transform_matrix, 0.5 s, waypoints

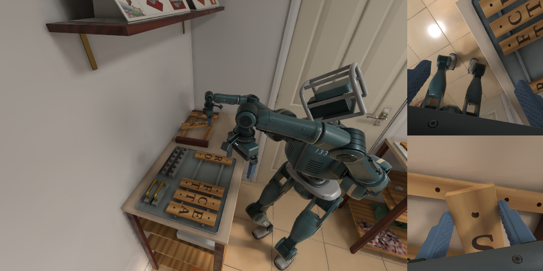R 224 -682 95, 0 0 -100, 36 93 0, 58. L 480 -34 359, 0 0 -100, 0 -100 0, 110. Base. Camera 821 319 854, -38 -70 -60, -87 49 -1
right matrix: -0.931 0.364 0.001 0.224 0.364 0.931 0.004 -0.682 0.001 0.004 -1.000 0.095; gripper: 0.058
left matrix: 1.000 0.001 0.001 0.480 0.001 -1.000 -0.001 -0.034 0.001 0.001 -1.000 0.359; gripper: 0.110
base: 0.000 0.000 0.000

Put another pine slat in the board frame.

right matrix: -0.729 0.685 -0.001 0.178 0.685 0.729 -0.001 -0.727 0.000 -0.001 -1.000 0.095; gripper: 0.048
left matrix: 1.000 0.001 0.000 0.479 0.001 -1.000 0.000 -0.034 0.000 0.000 -1.000 0.360
base: 0.000 0.000 0.001
